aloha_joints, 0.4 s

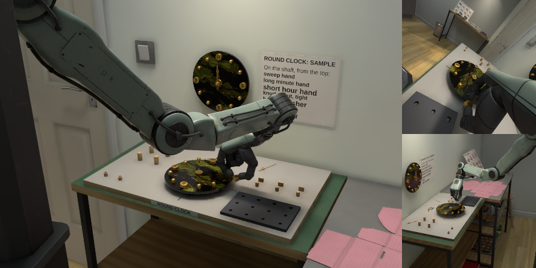R joints 43 35 57 35 -104 -106, 549 -296 916, 0 0 -100, 38 92 0, 7, tips 23 37 129, 24 72 130, 8 54 75, -13 51 67. Torso joints 768. Base. Camera -572 -467 1517, 90 22 -38, 23 -97 -2
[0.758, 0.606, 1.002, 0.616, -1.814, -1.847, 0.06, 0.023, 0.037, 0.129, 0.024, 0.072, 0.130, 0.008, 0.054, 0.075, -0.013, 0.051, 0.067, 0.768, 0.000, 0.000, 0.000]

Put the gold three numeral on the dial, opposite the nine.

[0.689, 0.701, 0.826, 0.551, -1.881, -2.087, 0.00, 0.023, 0.041, 0.127, 0.025, 0.068, 0.128, 0.008, 0.053, 0.076, -0.013, 0.051, 0.068, 0.768, 0.000, 0.000, 0.000]
